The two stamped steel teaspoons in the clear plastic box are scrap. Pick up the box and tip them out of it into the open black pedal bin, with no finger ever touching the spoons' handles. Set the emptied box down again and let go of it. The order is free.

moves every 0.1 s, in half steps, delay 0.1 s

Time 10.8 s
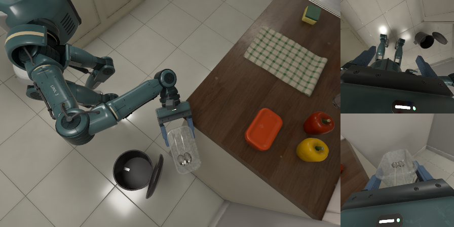C569 R517670283526546415404500471081e440639286 L462605416500600500522500402110e407574461

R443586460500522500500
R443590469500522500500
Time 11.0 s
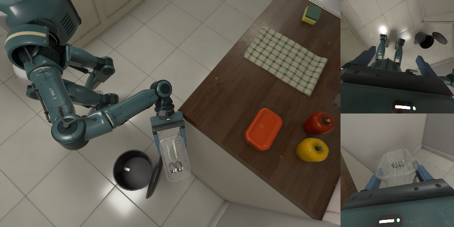C569 R513677279521545413403500476081e439640285 L462605416500600500522500402110e407574461

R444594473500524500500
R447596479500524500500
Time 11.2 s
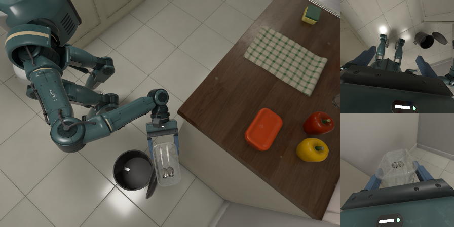C569 R506686275514545412401500484081e437643283 L462605416500600500522500402110e407574461

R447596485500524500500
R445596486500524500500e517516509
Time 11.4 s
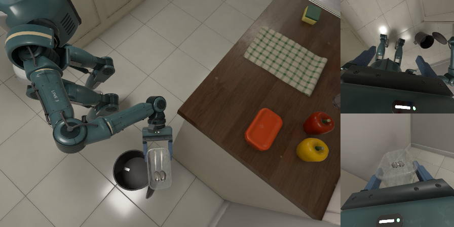C569 R499699272504545411400500495081e438646284 L462605416500600500522500402110e407574461

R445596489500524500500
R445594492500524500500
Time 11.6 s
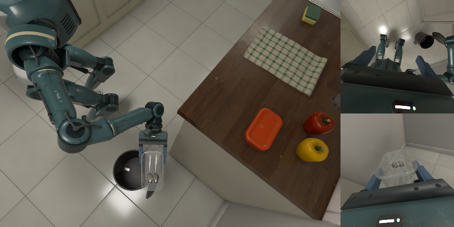C569 R493710270496545411400500504081e440648285 L462605416500600500522500402110e407574461

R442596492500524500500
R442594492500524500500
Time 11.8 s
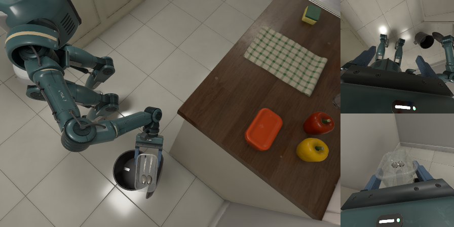C569 R487720270488545412401500513081e442651287 L462605416500600500522500402110e407574461

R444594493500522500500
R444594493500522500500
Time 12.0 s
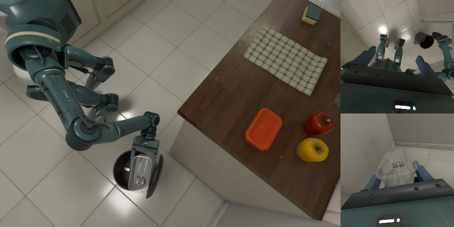C569 R481730269480545413402500522081e444655289 L462605416500600500522500402110e407574461

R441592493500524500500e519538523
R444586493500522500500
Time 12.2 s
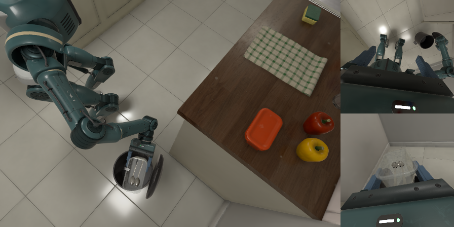C569 R474740268473545415405500530081e446660291 L462605416500600500522500402110e407574461

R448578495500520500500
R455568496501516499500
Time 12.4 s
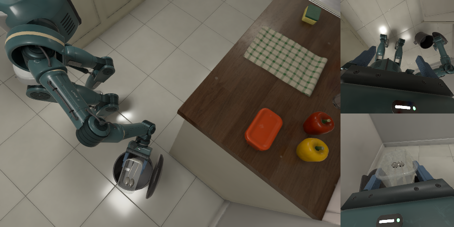C569 R470747267468545417407500536081e447662293 L462605416500600500522500402110e407574461

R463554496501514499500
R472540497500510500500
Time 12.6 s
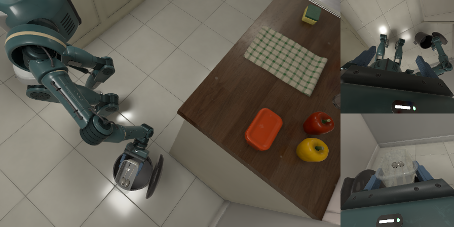C569 R464756266462545419410500543081e448668295 L462605416500600500522500402110e407574461

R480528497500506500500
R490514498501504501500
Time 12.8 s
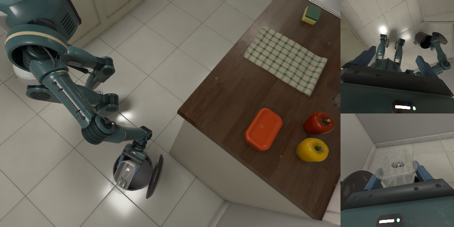C569 R461760266459545421411500546081e448670296 L462605416500600500522500402110e407574461

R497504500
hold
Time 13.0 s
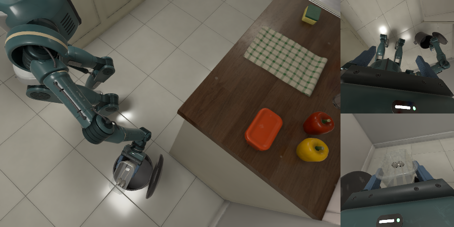C569 R460762266458546422412500547081e448671296 L462605416500600500522500402110e407574461

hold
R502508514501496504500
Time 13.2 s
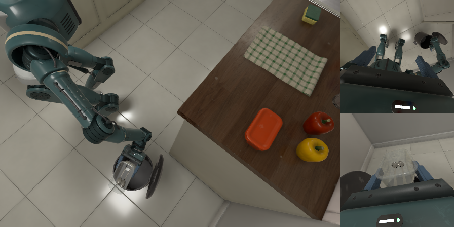C569 R460762266458546422412500547081e448671296 L462605416500600500522500402110e407574461

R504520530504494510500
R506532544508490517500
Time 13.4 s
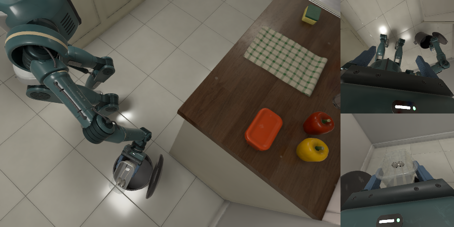C569 R460763268458545421411497546081e449673299 L462605416500600500522500402110e407574461

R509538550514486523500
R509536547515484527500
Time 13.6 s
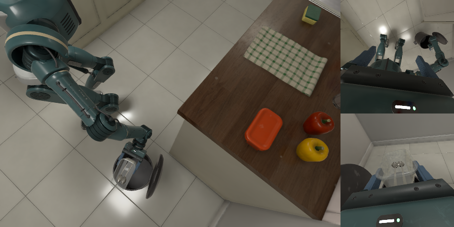C569 R461766271458545421410492544081e450675300 L462605416500600500522500402110e407574461

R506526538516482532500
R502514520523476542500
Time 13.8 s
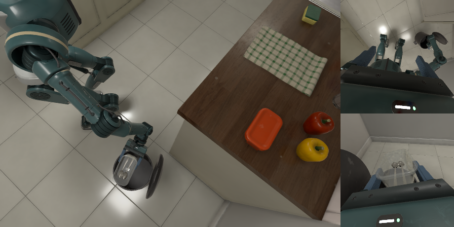C569 R462770276458545422409481537081e452678305 L462605416500600500522500402110e407574461

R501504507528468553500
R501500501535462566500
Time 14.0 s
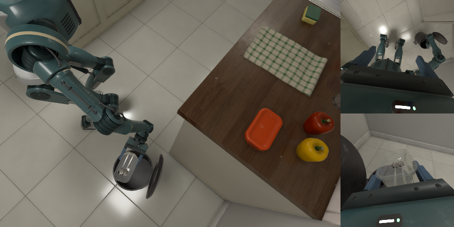C569 R462771279458545422412459524081e453680307 L462605416500600500522500402110e407574461

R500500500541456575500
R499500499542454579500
